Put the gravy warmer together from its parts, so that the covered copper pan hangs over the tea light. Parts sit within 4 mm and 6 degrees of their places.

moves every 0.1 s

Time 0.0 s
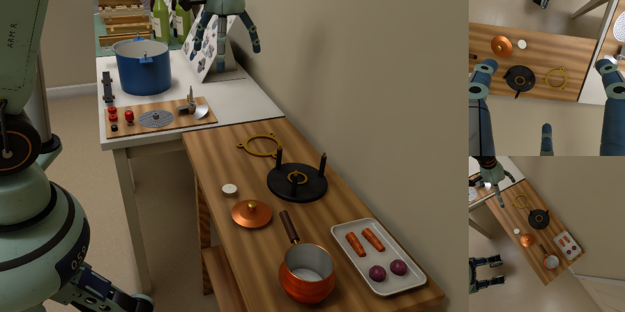C534 R493568465500600500508500600142t500418647i571541647m429541647e427496408

Rt500501500i499500500m501500500
R500507496t500512500i490494500m510494500
R501519491
R502530485499499500500t500510499i491495499m509495499
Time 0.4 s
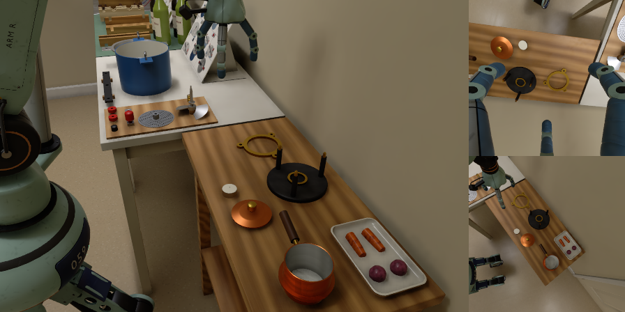C534 R493574462500600500508500600126t500429647i561535647m439535647e427496408

R502538481t500507499i491495499m509495499
R502542479500499500500t500506500i490495500m510495500
R501544479t500505500i490494500m510494500
R501544479500498499500t500506500i489494500m511494500
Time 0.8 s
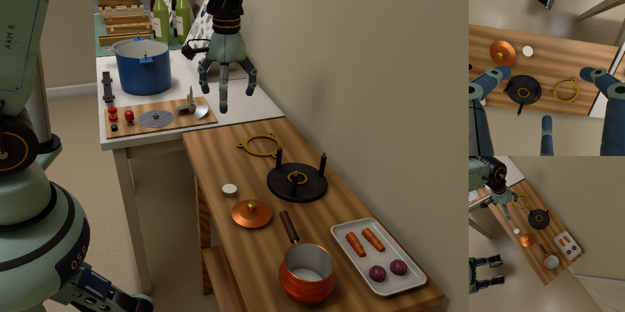C534 R494593453500600500507500600104t500437647i550529647m450529647e429496406

R502544480t500507500i490494500m510494500
R502544480500499500500t500508500i491495500m509495500
R502545481500499500500t500508500i496497500m504497500
R502545481500498500500t500509500i497498500m503498500
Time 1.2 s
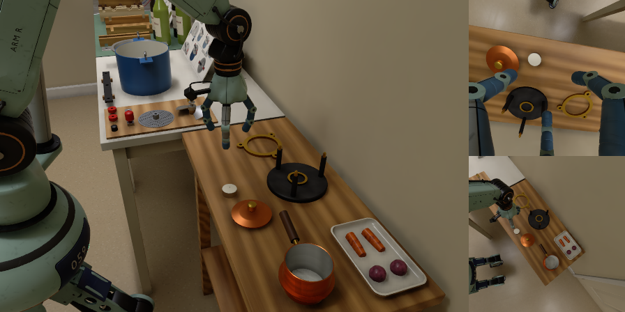C534 R495612444500600500504500600083t500446646i541524647m459524647e434499407

R501545482t500509500
R501545484500499499500t500502500i492496499m508496499
R501544486500499499500t500512498i480488495m520488495
R501538489500499500500t500506499i494496499m506496499
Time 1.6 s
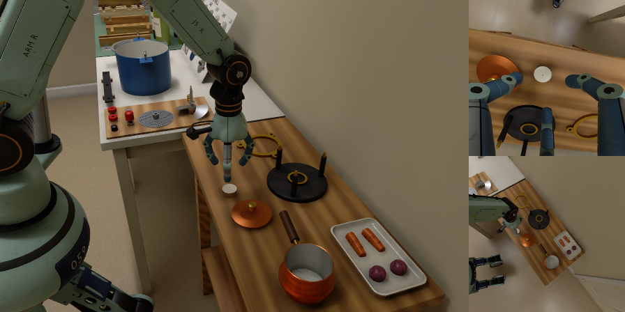C534 R496632437500600500502500600057t500457646i529517644m471517644e443504409

R501530494t500501500i507504501m493504501
R500519497
R500507499500499499500
hold
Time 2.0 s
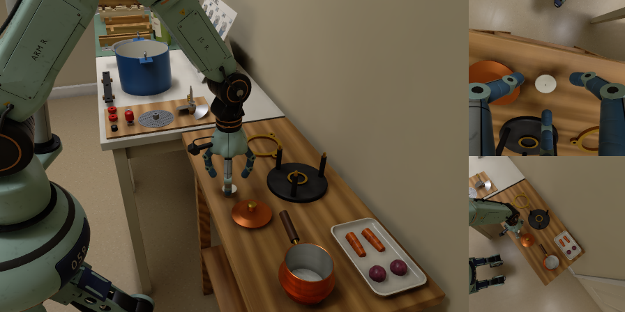C534 R496639436500600500501500600074t500455646i539522646m461522646e448508410

hold
R500501500t500501500i499500500m501500500
R500508499t500512500i490494500m510494500
R501515499
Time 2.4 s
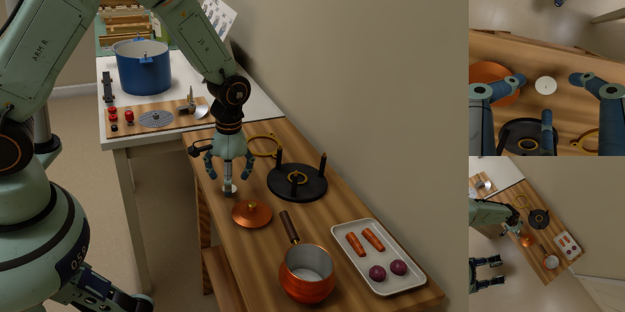C534 R496641436500600500501500600064t500461646i535520647m465520647e449508411

R501517500t500512500i490494500m510494500
R500515500t500511500i490494500m510494500
R500509500t500511500i490494500m510494500
R500503500t500501500i496498500m505498500
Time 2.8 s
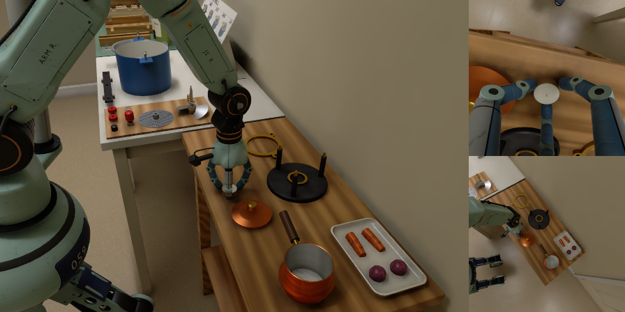C534 R496646436500600500501500600037t500475646i523513647m476513647e453512412

Rt500504499i495497498m505497498
Rt500507497i491495496m509495496
R501499500t500510497i489494496m511494496
R506490501500499500500
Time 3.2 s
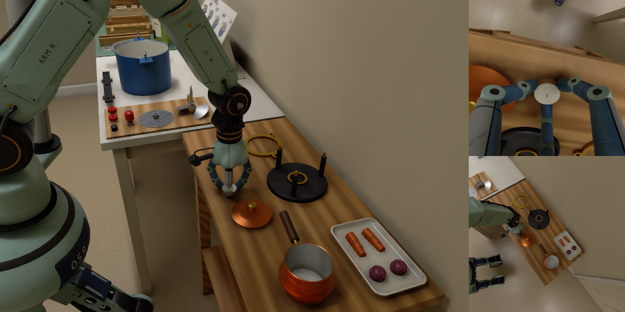C534 R496646436500600500501500600033t500476646i522512646m479513646e453512412

R513481503500496500500m510494496
R524476506500489500500i490494496
R534476509500484500500
R539477510500481500500t500508497i489494495m511494495
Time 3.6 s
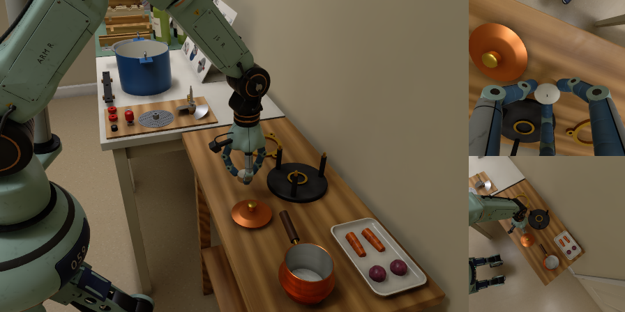C534 R508635439500600500483500599033t500476646i521512646m479513646e452511411

R541480510500481500500
R543482511500481500500
R543483511500481500500
R543485511500481500500
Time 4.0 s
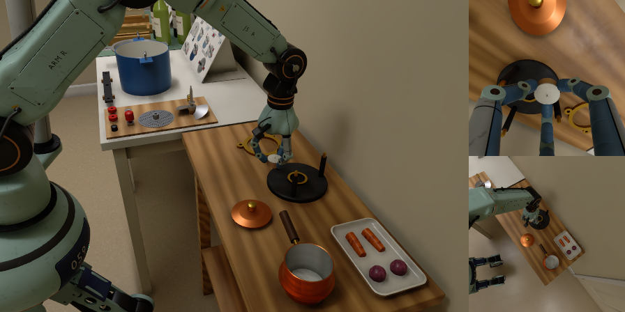C534 R527627444499600500455499589033t500476646i521512646m479513646e458518414

R542487510500482499500
R535492509500485499500
R526496507500488499500
R514498504
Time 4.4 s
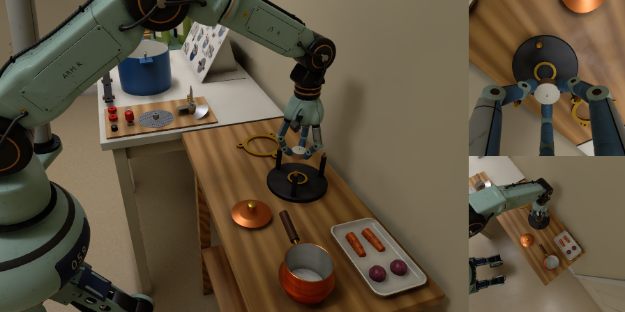C534 R540624448500600500437500578033t500476646i521512646m479513646e466527417

R505499501500498500500
hold
R500501500500500499500
hold
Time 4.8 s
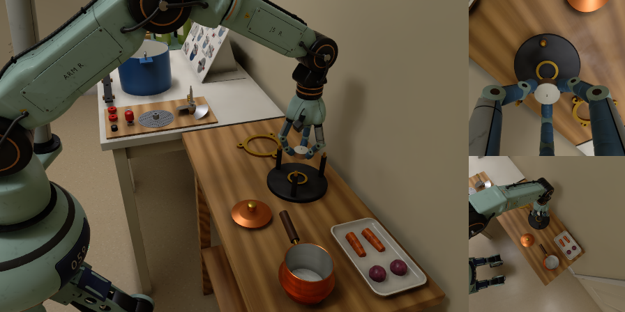C534 R541624448500600500437500577033t500476646i521512646m479513646e467528417

hold
R500511500
R500524501
R501534501
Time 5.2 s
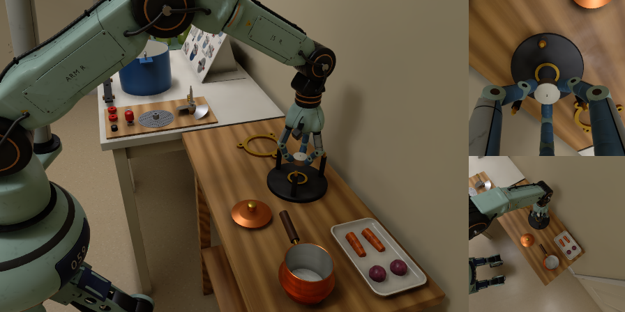C534 R541631448500600500437500577033t500476646i521512646m479513646e468530418

R501535501
R500529500
R499520500
R500511500
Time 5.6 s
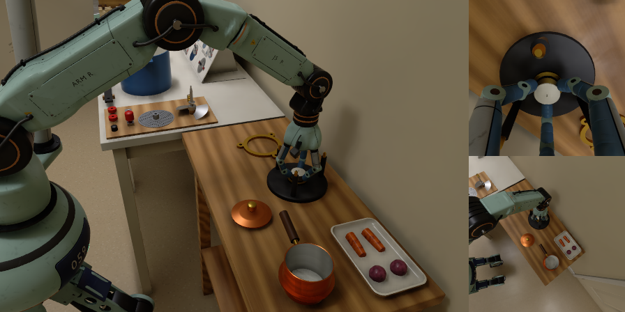C534 R541642448500600500437500577033t500476646i521512646m479513646e471536419

R500507500
R500504500t500509497i488496496m510494496
hold
hold
Rt500504498i494498498m505496498
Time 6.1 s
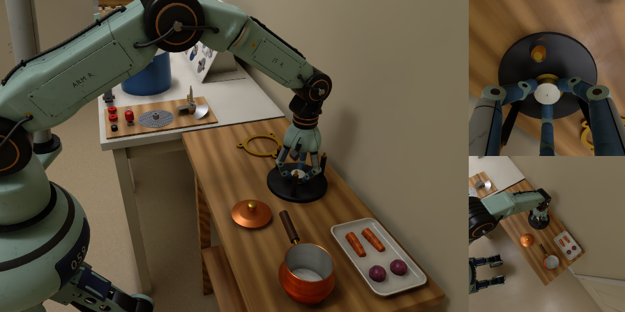C534 R541643448500600500437500577033t500476646i522512646m479513645e472537419

R500501501t500499500i500499500m501500500
Rt500498500i502501500m498501500
R500500500t500496500i504502500m497502500
R500499500t500489500i509506500m490506500
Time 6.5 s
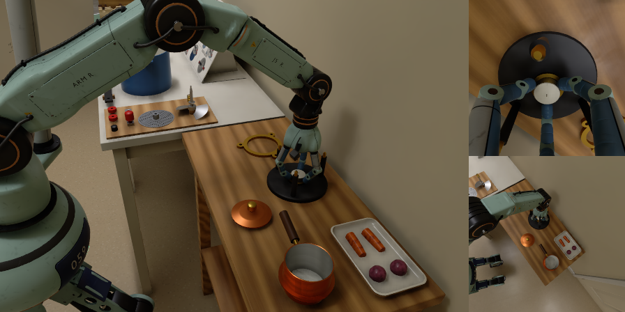C534 R541643448500600500437500577039t500472646i524513646m477514646e472537419

R500496500t500477500i522514500m478513500
R499487501500498500500t500469500i528517501m471516501
R498477503500495500500i521513501m478512501
R496465510500491500500
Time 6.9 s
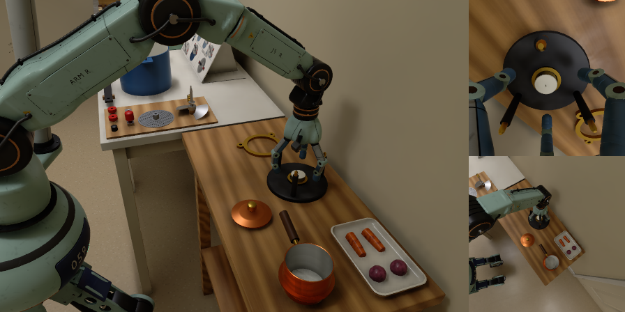C534 R541636449500600500433500574101t500441646i551529647m449529647e470534419

R492459518500486501500t500496500
R487463529500483501500
R482472539500482500500
R479486545500482500500
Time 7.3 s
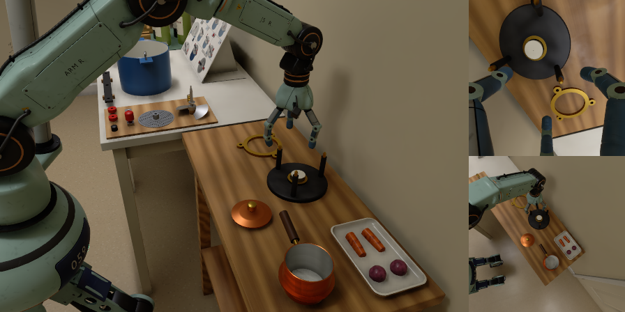C534 R534621463501600500416500555106t500439647i552530647m447530647e464527423

R478498547500482500500
R478509547500482501500
R479518546500483501500
R481527541500483500500
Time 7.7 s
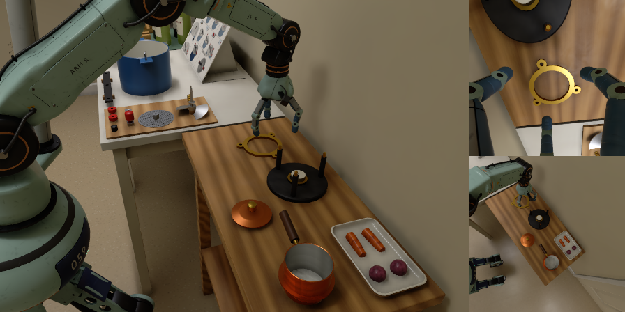C534 R524626483500600499405500530106t500439647i552530647m447530647e461530433

R484532534500483500500
R489531522501487500500
R495527512501490500500
R498516504
